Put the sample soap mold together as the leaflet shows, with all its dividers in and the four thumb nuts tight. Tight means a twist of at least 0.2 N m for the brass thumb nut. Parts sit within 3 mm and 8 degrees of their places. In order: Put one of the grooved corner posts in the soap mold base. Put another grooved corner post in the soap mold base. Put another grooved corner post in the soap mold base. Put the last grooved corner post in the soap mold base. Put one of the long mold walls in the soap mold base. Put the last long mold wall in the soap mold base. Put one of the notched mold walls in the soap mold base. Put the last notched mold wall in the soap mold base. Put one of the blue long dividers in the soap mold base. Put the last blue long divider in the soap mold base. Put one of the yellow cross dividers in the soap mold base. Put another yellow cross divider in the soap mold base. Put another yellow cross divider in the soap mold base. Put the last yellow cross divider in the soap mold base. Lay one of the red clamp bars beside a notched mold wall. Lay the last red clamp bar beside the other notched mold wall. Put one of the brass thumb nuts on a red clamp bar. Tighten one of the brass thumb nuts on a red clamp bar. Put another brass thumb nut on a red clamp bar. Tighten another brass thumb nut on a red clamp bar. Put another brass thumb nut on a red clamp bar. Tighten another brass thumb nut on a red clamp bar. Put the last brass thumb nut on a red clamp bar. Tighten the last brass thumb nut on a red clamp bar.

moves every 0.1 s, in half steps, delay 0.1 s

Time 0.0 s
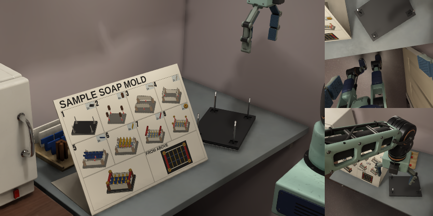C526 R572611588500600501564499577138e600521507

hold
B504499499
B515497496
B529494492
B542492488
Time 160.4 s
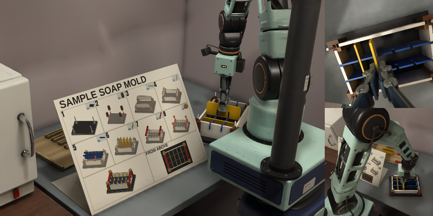C526 R555673618500600501538499593003e564530567

R500510500
R500510500
R500512500
R500512500
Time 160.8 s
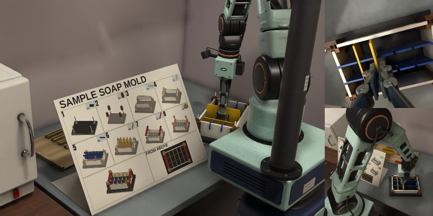C526 R555675618500600501538499593003e564531569

R500510500
R500510500
R500512500
R500512500
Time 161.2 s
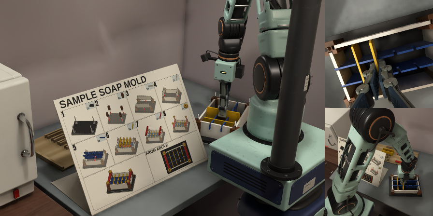C526 R555678618500600501538499593003e564533571

R500510500
R500510500
R500510500
R500510500
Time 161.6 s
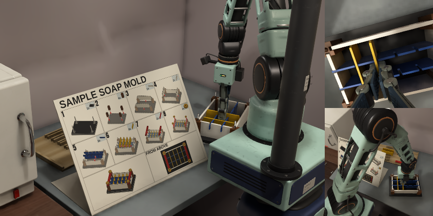C526 R555680618500600501538499593003e563534573

R500512500
R500512500
R500510500
R500506500
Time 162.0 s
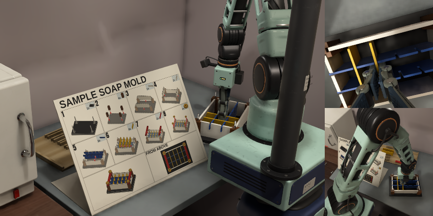C526 R555682618500600501538499593003e563535575

R500500500
hold
hold
hold
hold
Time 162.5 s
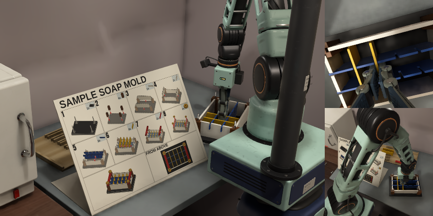C526 R555682618500600501538499593003e563535576

hold
R500500500500500500514
R500500500500500500508
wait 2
R500494500
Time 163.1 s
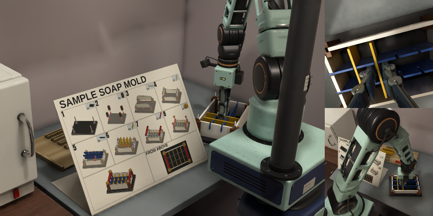C526 R555682618500600501538499593014e563535575

R500480500
R500460500500500500504
R497438501
R487430505500494500500
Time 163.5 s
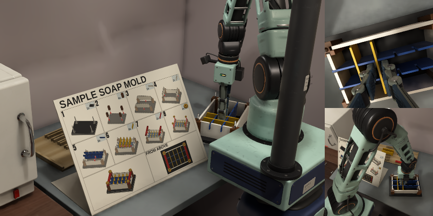C526 R555678618500600501538499593015e564533572

R465446514500484500500
R440468525498474499500
R415488531498464499500
R394498532500456500500
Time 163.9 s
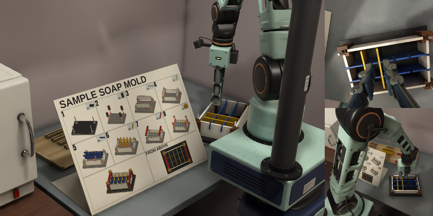C526 R548666621500600501527499596018e563529565

R387502529500452500500
R384502525500452500500
R382502520499452502500
R381500513499452502500
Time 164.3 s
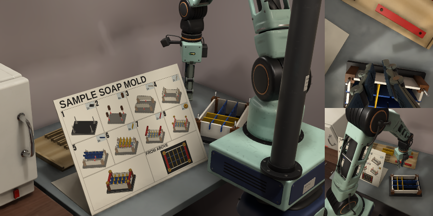C526 R523666627500600501492499600018e554535572

R383500505502454501500
R383502500502454501500
R382504493499452502500
R386514489499454502500
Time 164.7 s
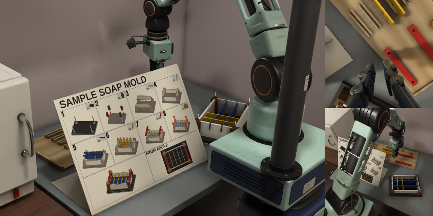C526 R497666628500600500457500590018e544542577

R392532485502456501500
R408542484502462501500
R436538486501474503500
R466526493501486503500
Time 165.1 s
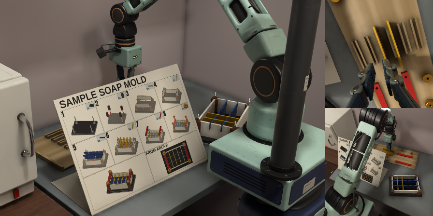C526 R473672625501600500429501571018e532553582

R486512496
hold
hold
hold
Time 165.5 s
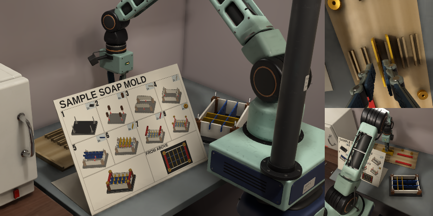C526 R469675623500600500425500566018e529556583

hold
R501508503
R501518503
R502532501
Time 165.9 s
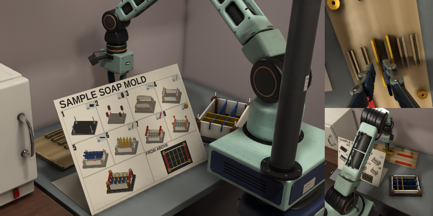C526 R469676624500600500425500566018e529556583

R500540500
R500536500
R500522500
R498510499
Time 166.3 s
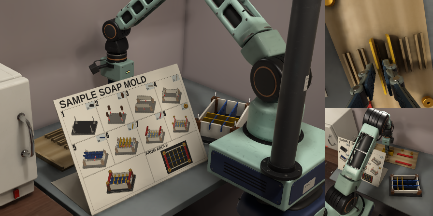C526 R469683624500600500425500566018e527560585

hold
R500500500
R500500500500500500482
hold
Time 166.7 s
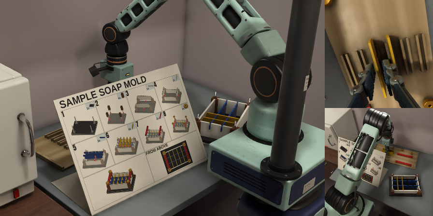C526 R469685624500600500425500566018e526561585

hold
hold
hold
hold
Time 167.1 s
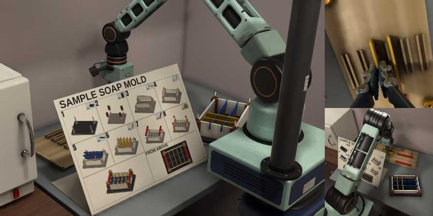C526 R469685624500600500425500566003e526561585

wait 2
R500482500
R500460500
R500432500
R504414502
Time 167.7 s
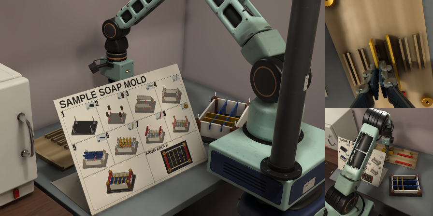C526 R469680624500600500425499566003e528558584

R519408507498506499500
R538414513498516499500
R572440521500530500500
R602468528500540500500
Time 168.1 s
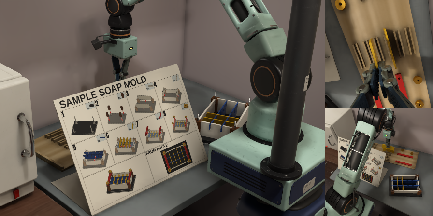C526 R473661625499600500429499571003e535548579

R618488527500546500500
R624496523498550499500
R627500516501550498500
R627500511501550498500
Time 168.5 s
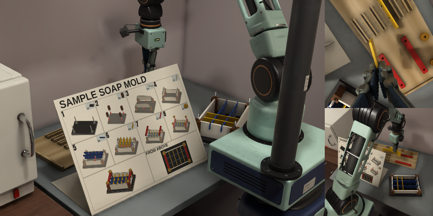C526 R497657631499600501457499590003e547539575

R624500503500550500500
R627500498498550499500
R629500490499548497500
R625500483501548498500
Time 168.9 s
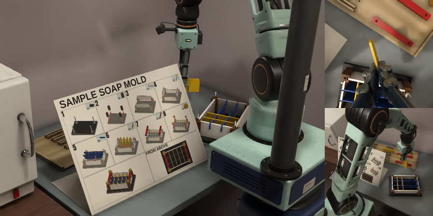C526 R526657632499600501494499600003e558533570

R619500476501548498500
R609500476499544497500
R580502480499532497500
R549512485499520497500
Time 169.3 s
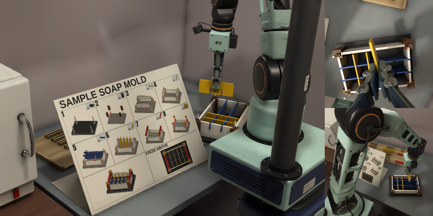C526 R552657628500600502530498595003e566528563

R520532494
R507552499500502500500
R502548501
R500534500
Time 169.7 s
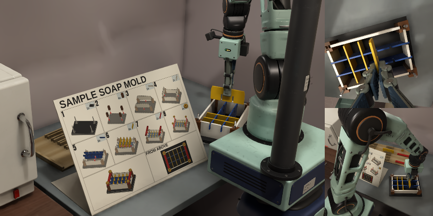C526 R559664626501600502539498592003e567529566

R498518499
hold
hold
hold
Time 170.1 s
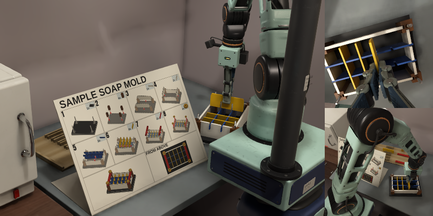C526 R559669626500600502539498592003e566531569

R500500500
R500502500498498499500
R500506500
R498510499
R500512500
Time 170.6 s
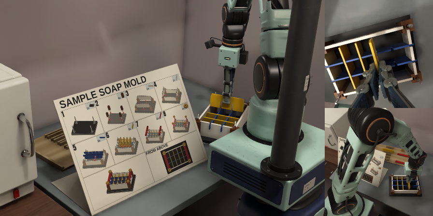C526 R559669626501600501538499593003e566532570

R500510500
R500510500
R501512498
R501512498
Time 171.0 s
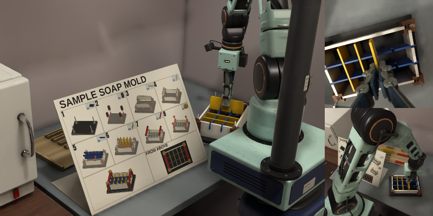C526 R559672626501600501538499593003e566533572

R500510500
R499510502
R499510502
R500512500
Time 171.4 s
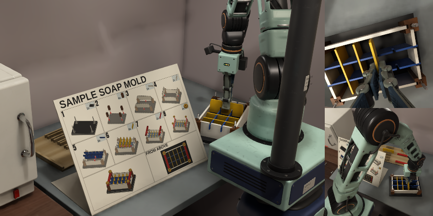C526 R559674626501600501538499593003e566534574

R501512498
R500510500
R500510500
R500512500
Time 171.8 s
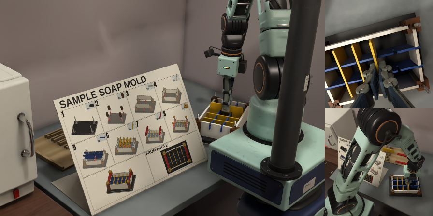C526 R559677626501600501538499593003e565535575

R500512500
R500510500
R500510500
R500510500
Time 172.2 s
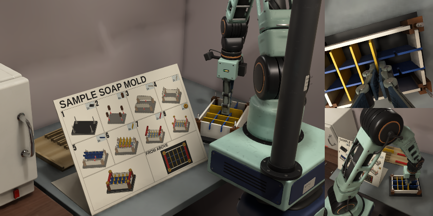C526 R559679626501600501538499593003e565536577

R500510500
R500512500
R500512500
R500510500
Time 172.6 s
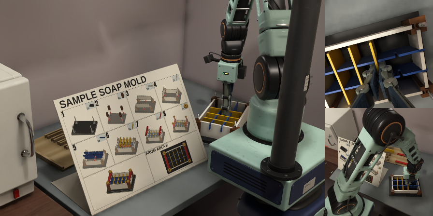C526 R559682626501600501538499593003e565538579

R500500500
hold
hold
hold
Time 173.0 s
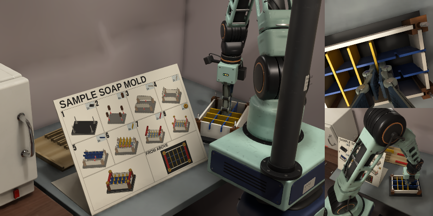C526 R559682626501600501538499593003e565538579

hold
hold
R500500500500500500514
R500500500500500500508
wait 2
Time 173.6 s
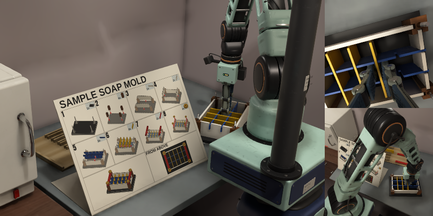C526 R559682626501600501538499593014e565538579

hold
R500488500
R500470500500500500504
R498446499
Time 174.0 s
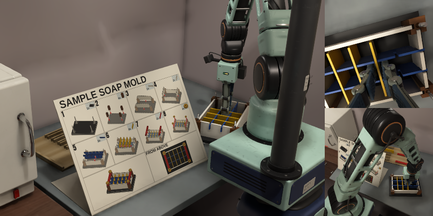C526 R559680626501600501538499593014e565537578

R493426501500498500500
R471436502500488500500
R442460501498478499500
R412484505498468499500
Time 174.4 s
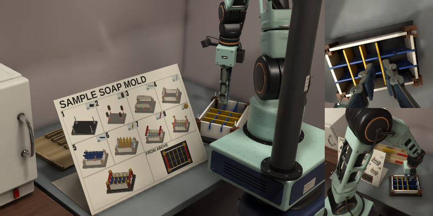C526 R554667626500600502532498595018e566531569

R387496506500458500500
R377500504499454502500
R375500503499454502500
R376500506500454500500
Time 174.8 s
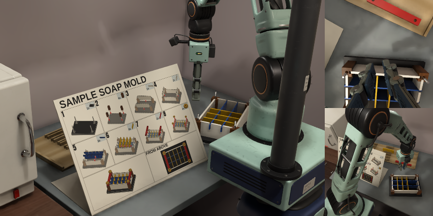C526 R529665627500600501501499600018e558533570

R374500505500454500500
R374502505499454502500
R376502506499454502500
R377502504499454502500
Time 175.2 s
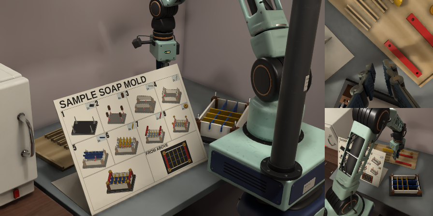C526 R501666628501600500466500594018e547539576

R375502503501454503500
R378518505501454503500
R387538506502458501500
R412544505502468501500
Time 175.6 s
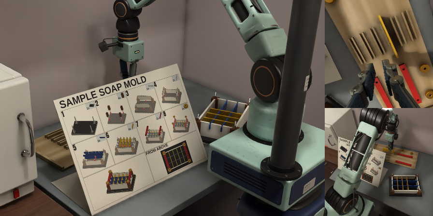C526 R474668629500600500435500576018e535550582

R442536501501478503500
R471522502501488503500
hold
hold
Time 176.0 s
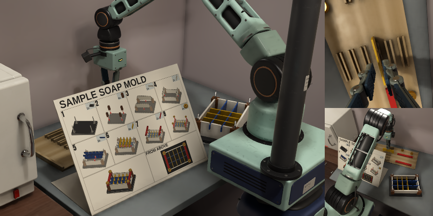C526 R463675629501600500425500566018e526562586

hold
R500508500
R500520500
R501532498
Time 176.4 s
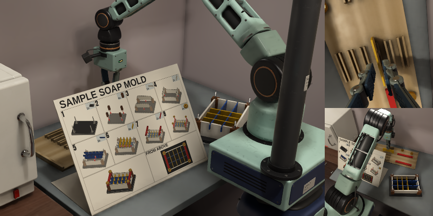C526 R463676629500600500425500566018e526562586

R501540498
R500536500
R499524502
R500510500
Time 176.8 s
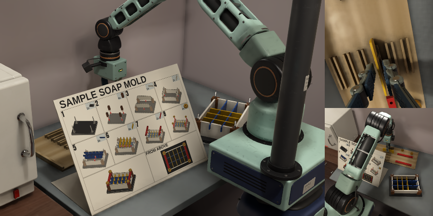C526 R463684629500600500425500566018e524566587

hold
hold
R501500503500500500482
hold
R500500500
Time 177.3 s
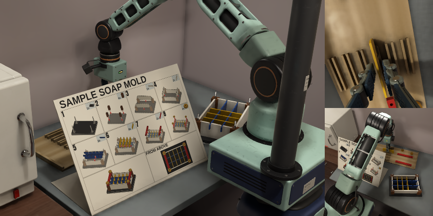C526 R463684629500600500425500566018e524566587

hold
hold
hold
hold
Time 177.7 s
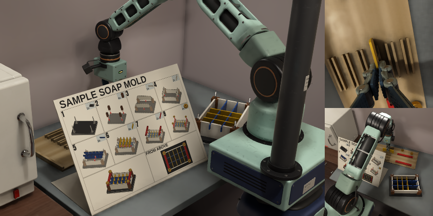C526 R463685629500600500425500566003e524566588

hold
R500482500
R502462501
R511434501500504500500
R524414500500510500500
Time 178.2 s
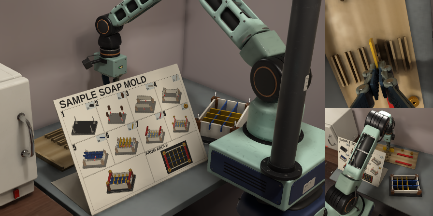C526 R464679629500600500425500567003e525564587

R556406502498520499500
R589414504498530499500
R610440505498538499500
R621466506498544499500
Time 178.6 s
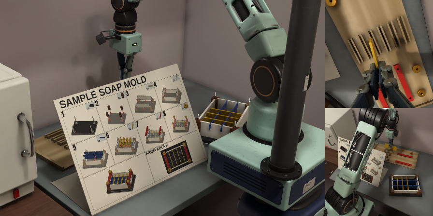C526 R478660630499600501438499579003e535549581

R625486506498546499500
R627496507498546499500
R625500506499544497500
R625502506499544497500
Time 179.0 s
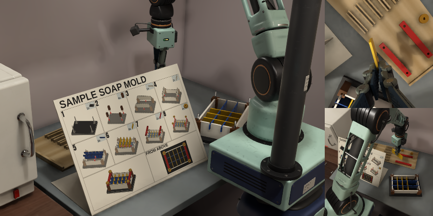C526 R506657631499600501469499595003e549538575

R623500507500544500500
R625500508500544500500
R628500505499546497500
R624500505499546497500
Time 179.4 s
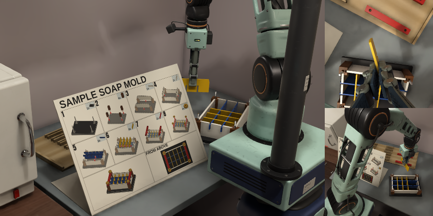C526 R534657633499600501503499600003e560532570

R616500506501542498500
R606502505501538498500
R578504503501528498500
R547512502498516499500
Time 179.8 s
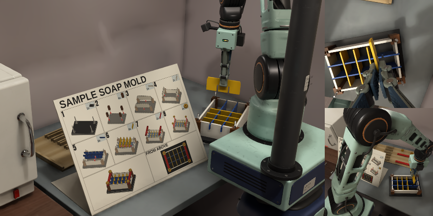C526 R558657634500600502534499594003e567530567

R522532501498506499500
R506550501501502498500
R500548500
R498534499
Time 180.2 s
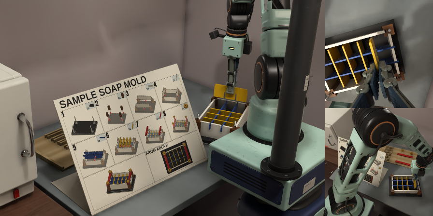C526 R563665635500600501539499592003e569532572

R498518499
hold
hold
hold
hold
